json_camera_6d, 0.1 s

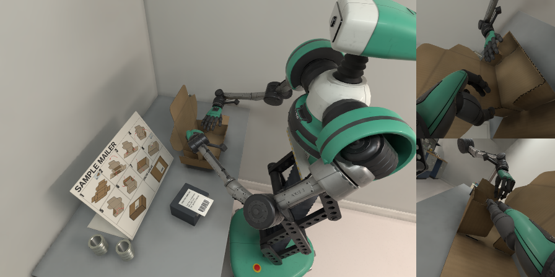R 38 -40 1282, -9 98 18, -30 15 -94, 28, tips 53 105 74, 26 143 97, 5 153 102, -18 145 97, -40 123 85. L -60 39 1069, -24 54 81, -7 82 -57, 31, tips 15 -24 124, 24 -70 125, 6 -70 125, -10 -40 66, -21 -39 60. Base. Camera 878, 2 -72 -69
{"right": {"position": [0.038, -0.040, 1.282], "rotation": [0.950, 0.143, -0.279, -0.299, 0.148, -0.943], "gripper": 0.028, "thumb": [0.053, 0.105, 0.074], "index": [0.026, 0.143, 0.097], "middle": [0.005, 0.153, 0.102], "ring": [-0.018, 0.145, 0.097], "little": [-0.040, 0.123, 0.085]}, "left": {"position": [-0.060, 0.039, 1.069], "rotation": [0.968, 0.196, 0.160, -0.072, 0.820, -0.568], "gripper": 0.031, "thumb": [0.015, -0.024, 0.124], "index": [0.024, -0.070, 0.125], "middle": [0.006, -0.070, 0.125], "ring": [-0.010, -0.040, 0.066], "little": [-0.021, -0.039, 0.060]}, "base": [0.000, 0.000, 0.000]}

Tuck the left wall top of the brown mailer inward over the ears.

{"right": {"position": [0.038, -0.038, 1.283], "rotation": [0.948, 0.135, -0.287, -0.306, 0.150, -0.940], "gripper": 0.029, "thumb": [0.051, 0.105, 0.075], "index": [0.027, 0.143, 0.097], "middle": [0.004, 0.153, 0.102], "ring": [-0.017, 0.145, 0.097], "little": [-0.040, 0.121, 0.087]}, "left": {"position": [-0.062, 0.049, 1.063], "rotation": [0.965, 0.231, 0.123, -0.123, 0.816, -0.565], "gripper": 0.031, "thumb": [0.015, -0.024, 0.124], "index": [0.024, -0.070, 0.125], "middle": [0.006, -0.070, 0.125], "ring": [-0.010, -0.040, 0.066], "little": [-0.021, -0.039, 0.060]}, "base": [0.000, 0.000, 0.000]}
